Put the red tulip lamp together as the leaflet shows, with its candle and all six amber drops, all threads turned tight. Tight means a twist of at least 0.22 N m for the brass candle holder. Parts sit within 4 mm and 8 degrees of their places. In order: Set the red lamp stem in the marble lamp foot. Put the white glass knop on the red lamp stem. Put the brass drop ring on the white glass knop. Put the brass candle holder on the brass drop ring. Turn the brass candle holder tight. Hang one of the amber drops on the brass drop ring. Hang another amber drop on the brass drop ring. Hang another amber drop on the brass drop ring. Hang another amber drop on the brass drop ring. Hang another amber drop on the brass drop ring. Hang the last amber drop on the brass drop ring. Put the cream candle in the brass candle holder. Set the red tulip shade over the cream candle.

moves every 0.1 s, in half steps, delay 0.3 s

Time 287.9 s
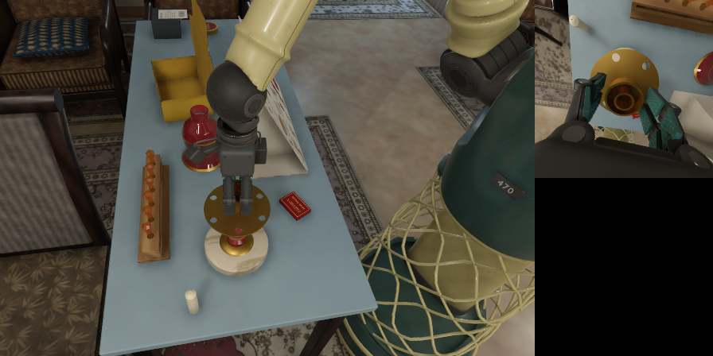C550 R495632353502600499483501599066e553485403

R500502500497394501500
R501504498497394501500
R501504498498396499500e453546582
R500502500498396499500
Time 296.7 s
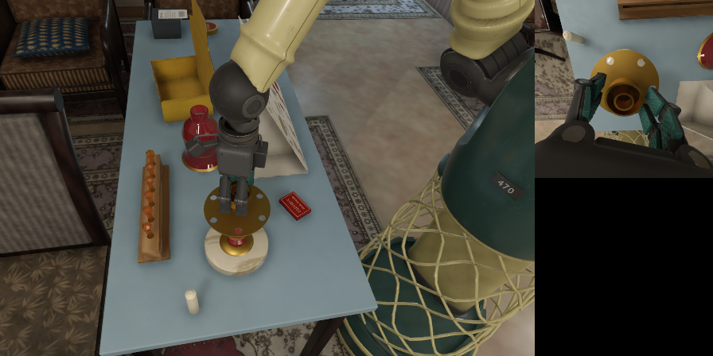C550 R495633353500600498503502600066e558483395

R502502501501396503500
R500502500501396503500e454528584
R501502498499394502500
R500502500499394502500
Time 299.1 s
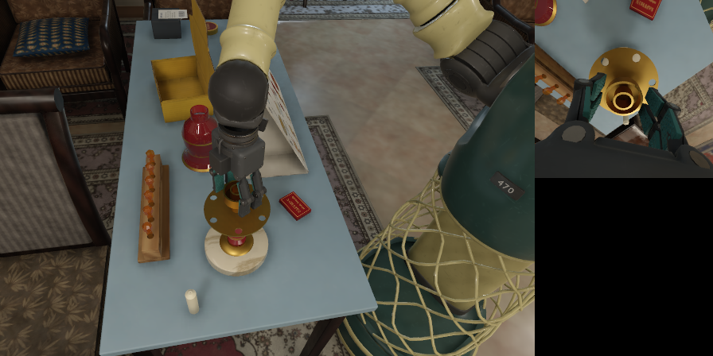C550 R495633353500600498569499427066e517526460

R502500501500528500490
R502500501500546500490
R502502501501560498490
R501502498501568498500
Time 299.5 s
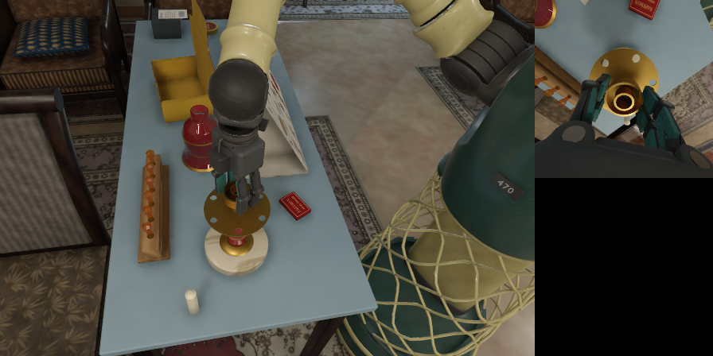C550 R495633353500600498565498424053e517526460

R501502498501572498500
R501502498501572498500
R501502498501572498500
R503502499500570500500
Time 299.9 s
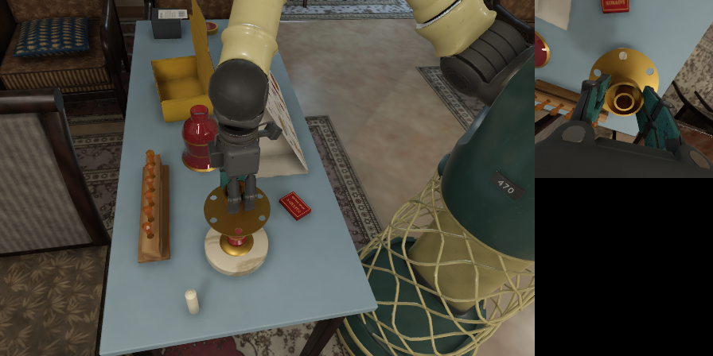C550 R495633353500600498525498403053e520520457

R501502498498570499500
R501502498498570499500
R501502498498570499500
R501502498500570500500
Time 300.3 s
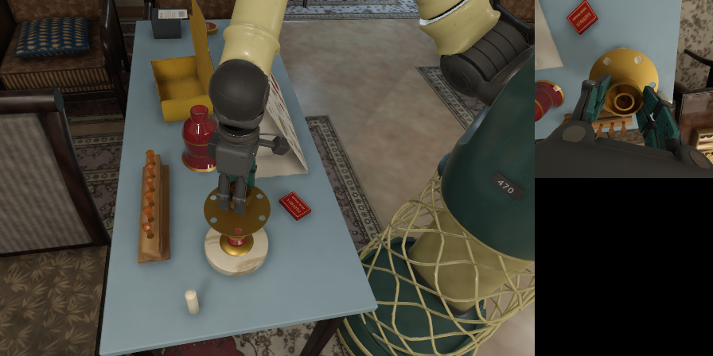C550 R495633353500600498472498404053e524512451

R501502498501572498500
R501502498501572498500
R501502498501570498500
R500502500501570498500
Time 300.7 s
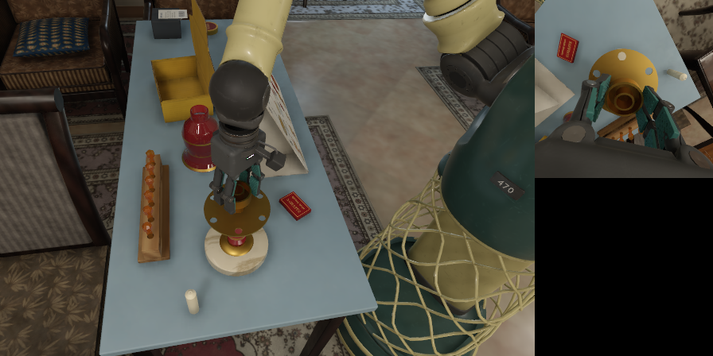C550 R495633353499600498427498431053e529504443

R500502500501570498500
R501502498499570497500
R501502498499570497500
R500502500499570497500
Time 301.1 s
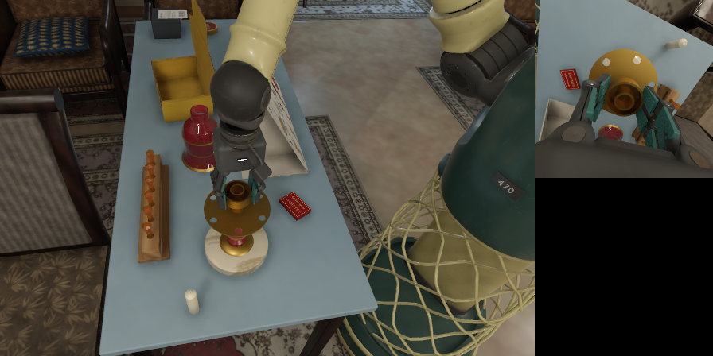C550 R495633353499600498402498478053e536496433

R500502500501570498500
R500502500501572498500
R500502500499572497500
R500502500499570497500
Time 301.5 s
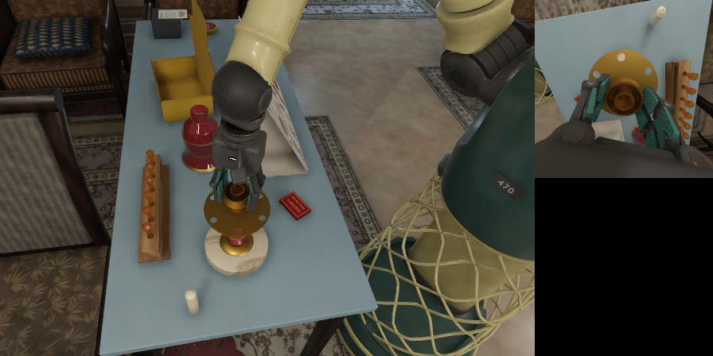C550 R495633353498600498405499530053e543490422

R500502500499570497500
R500502500501570498500
R500502500500570500500
R500502500500570500500
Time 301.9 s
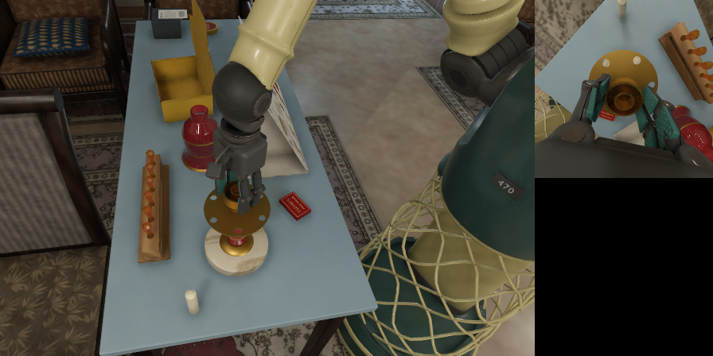C550 R495633353498600498434500575053e550485409

R502502501500570500500
R502502501501570498500
R502502501501570498500
R502502501501570498500
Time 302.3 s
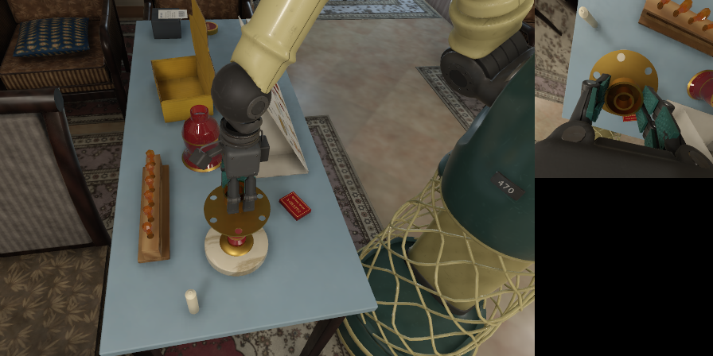C550 R495633353498600499480501598053e557483397

R502502501501570498500
R502502501501570498500
R502502501501570498500
R502502501501570498500
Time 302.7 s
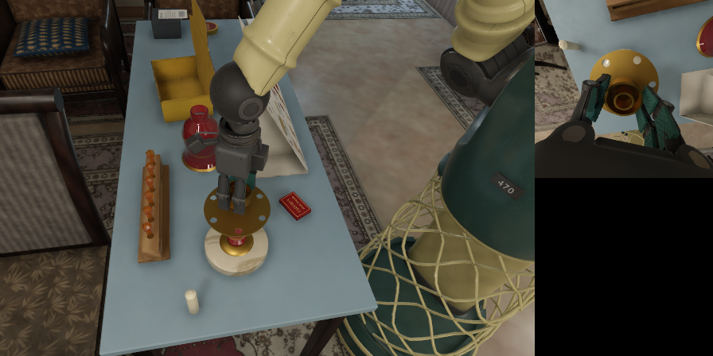C550 R495633353499600499533501594053e563483386

R503502499501570498500
R503502499503570499500
R503502499503570499500
R503502499501572498500
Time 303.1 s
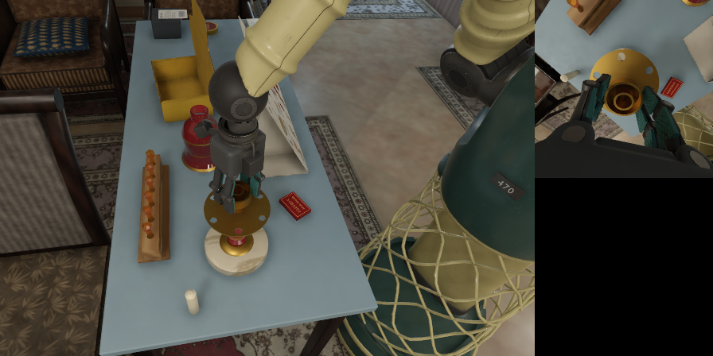C550 R495633353500600498576501565053e568484375

R502502501501568498500
R502502501501562498500
R503502499500548500500e519508476
R503502499500526500500
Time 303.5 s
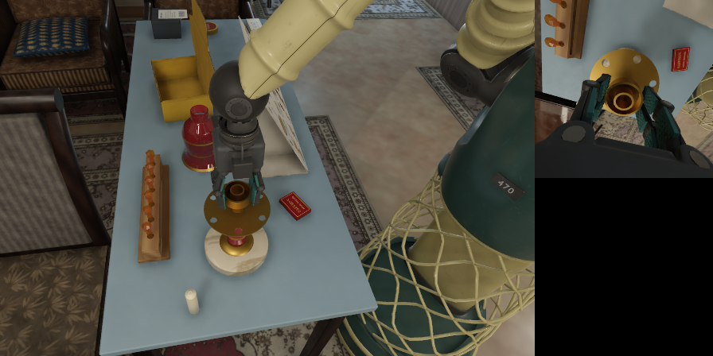C550 R495633353500600498599501517053e574487363

hold
hold
R501502498500500500500
hold
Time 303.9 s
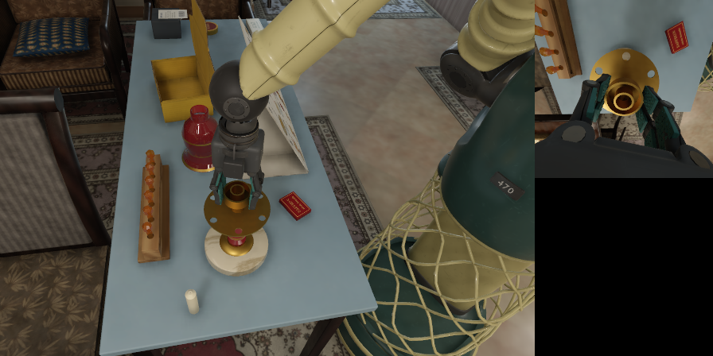C550 R495633353499600498599500488053e578489357

hold
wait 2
R501502498500498500513
R503502499e499492515
R503502499500496500500e497490521
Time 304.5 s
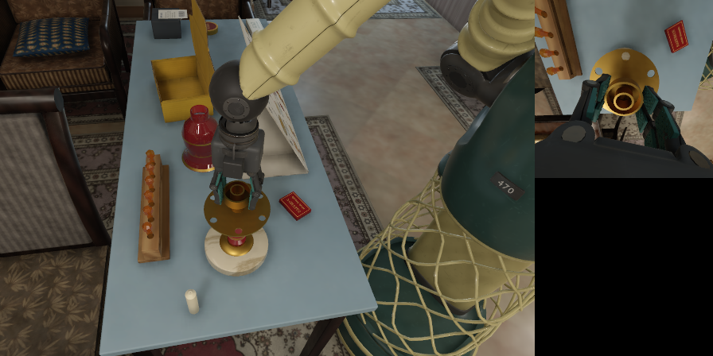C550 R495633353499600498599500487053e578490357

hold
R499504502500486500500e492488525
R500504500500466500500
R500502500500438500500
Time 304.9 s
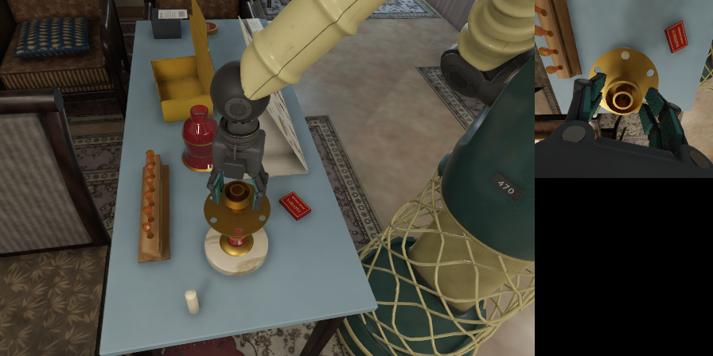C550 R495633352500600498599500488066e577489359

R500500500499412502500
R500502500499396502500e461478588
R500502500499390502500
R498502499501390503500
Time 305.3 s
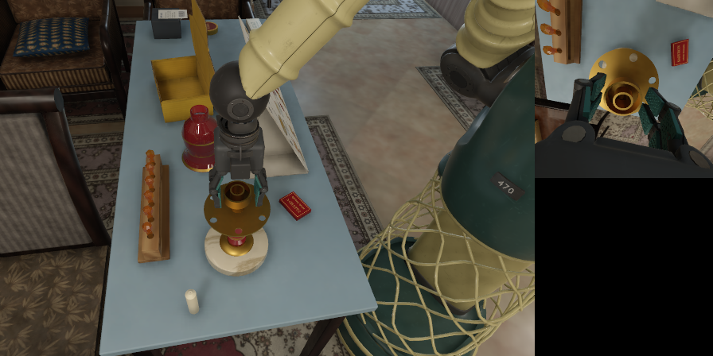C550 R495633352500600498598501521066e573486366

R498502499501390503500
R501502498500392500500
R500502500500392500500e455502591
R499502502499392502500
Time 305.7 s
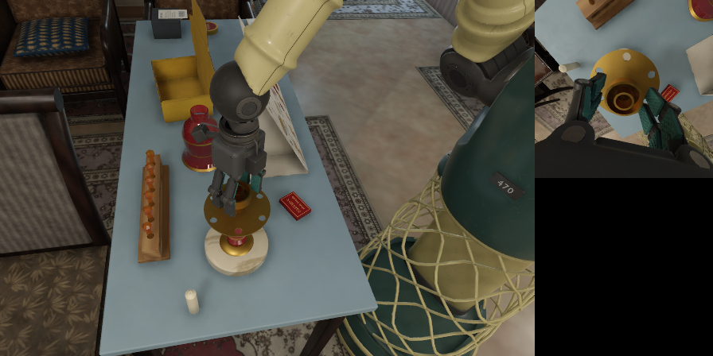C550 R495633353499600498551502586066e564483384

R500502500499390502500
R501502498501390503500
R501502498501392503500
R501502498499392502500e452526588
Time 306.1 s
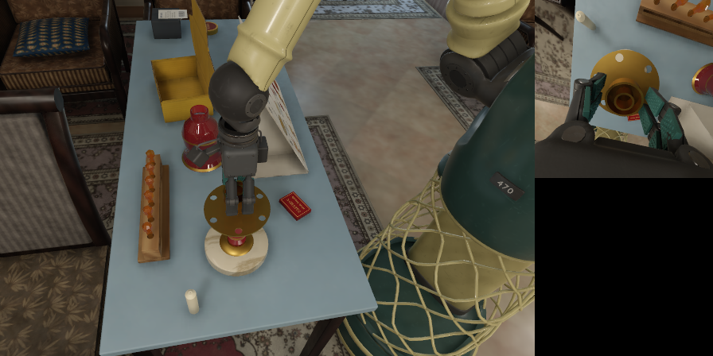C550 R495633353500600497472502596066e554484402

R500502500499392502500
R500502500499392502500
R501502498501390503500e452544583
R501502498501390503500
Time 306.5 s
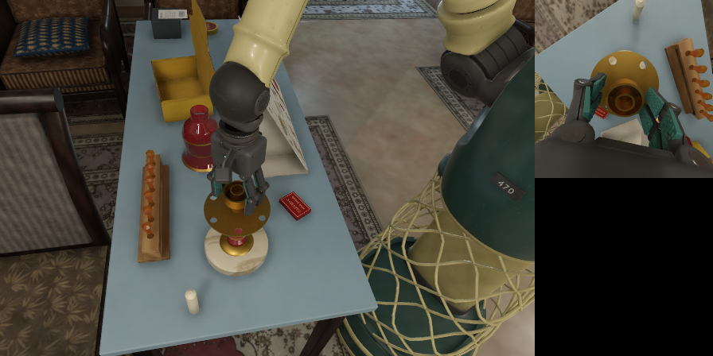C550 R495633352500600498411501545066e544489419

R500504500501392503500
R500504500499392502500
R503502499499392502500e463556566
R502502501501404503500
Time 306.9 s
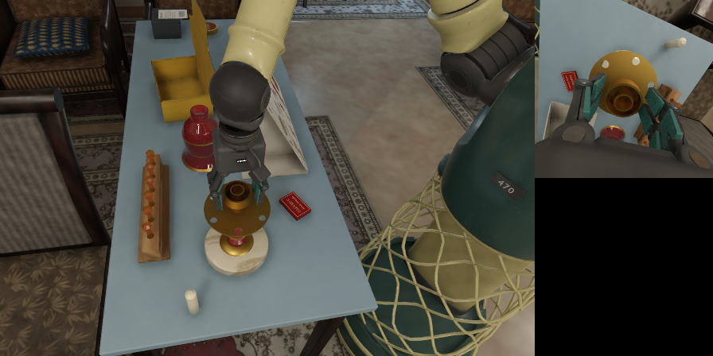C550 R495633352500600498406499465066e534498436

R500502500502424501500
R501502498500452500500
R501502498500480500500
hold
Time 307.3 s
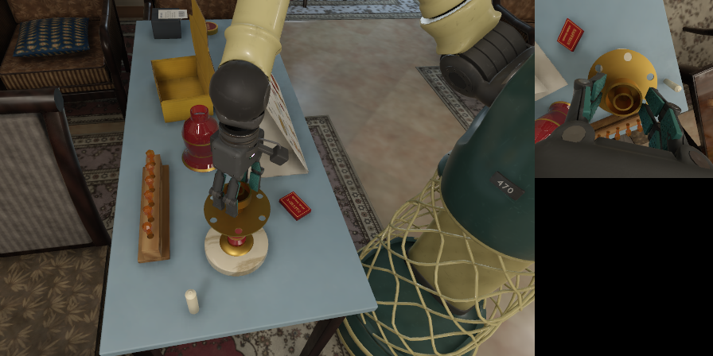C550 R495633353499600498455498411066e526509448

R501502498500500500500
R501502498
R502502501500500500460
R501502503500500500460
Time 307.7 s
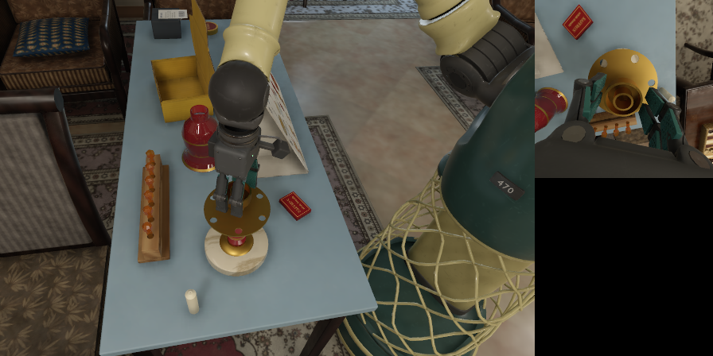C550 R495633353500600498469498405066e524512451

R501502503500512500460
R500502500500534500460
R500502500500552500490
R500502500500564500490
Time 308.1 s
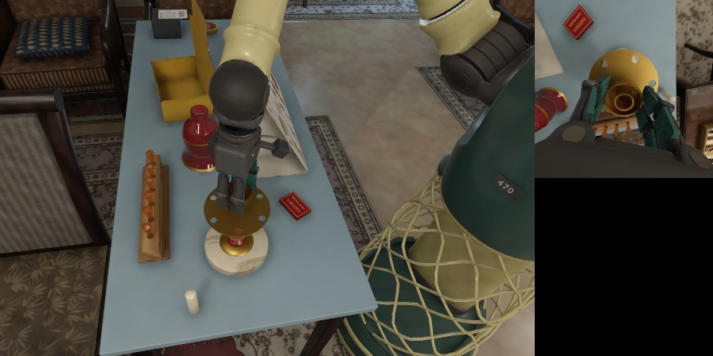C550 R495633353500600498469498405053e524512451

R500502500499570497490
R501502498499570497500
R503502499501570498500
R503502499501570498500
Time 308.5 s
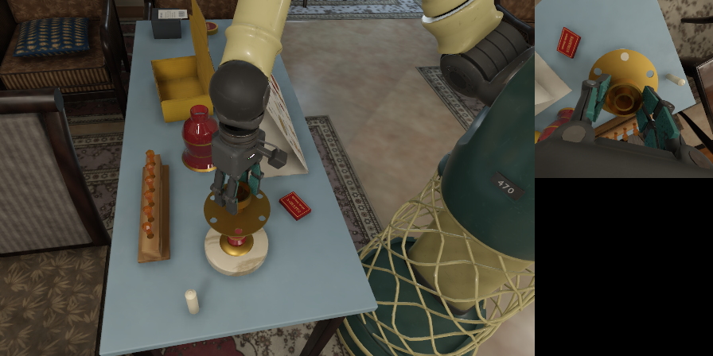C550 R495633353500600498434498425053e528507446

R502500501501570498500
R502500501501572498500
R502500501502570496500
R503500499502570496500
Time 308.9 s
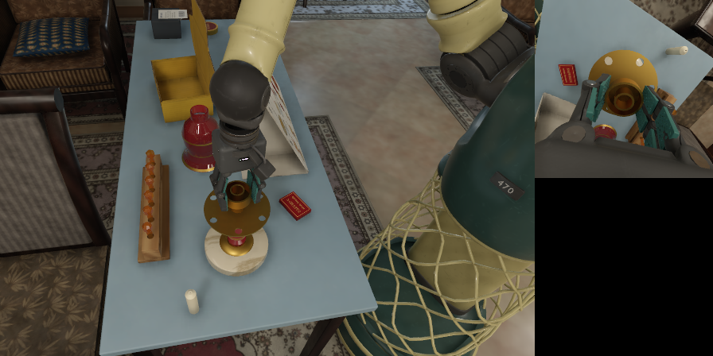C550 R495633353499600497405498468053e534499438

R501500498502570496500
R501500498499570497500
R503500499499570497500
R502500501499570497500
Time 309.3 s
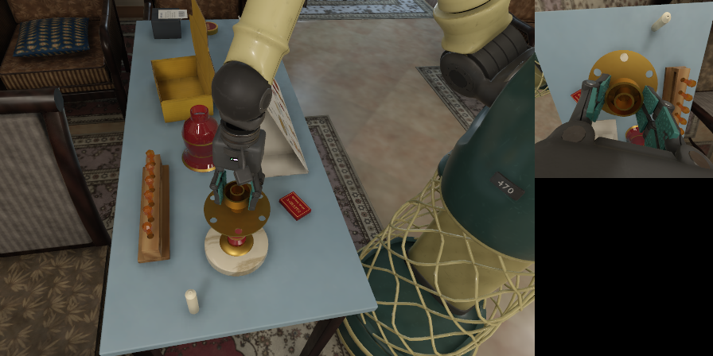C550 R495633353498600497402499521053e541492426

R502500501499570497500
R503500499501570498500
R501500498500570500500
R503500499500570500500
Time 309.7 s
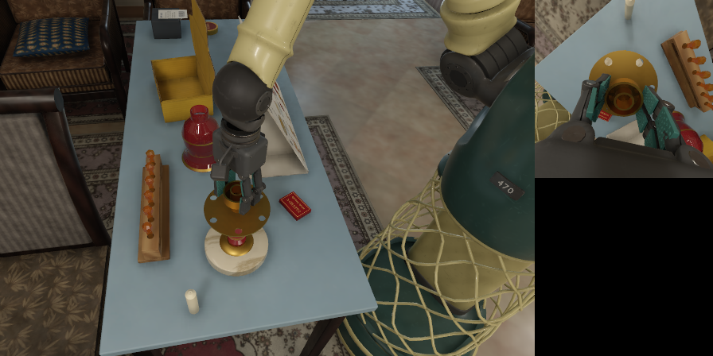C550 R495633353498600497426500567053e548487414

R502500501500570500500
R502500501501570498500
R502500501501570498500
R502500501501570498500
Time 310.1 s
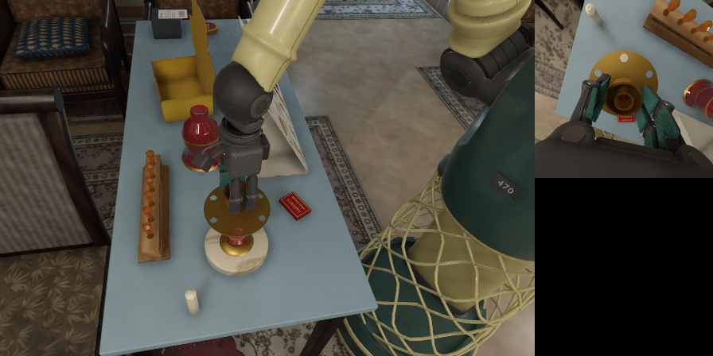C550 R495633353497600498470501596053e555484401

R503500499501570498500
R503500499501564498500
R503500499500558500500
R502500501500552500500
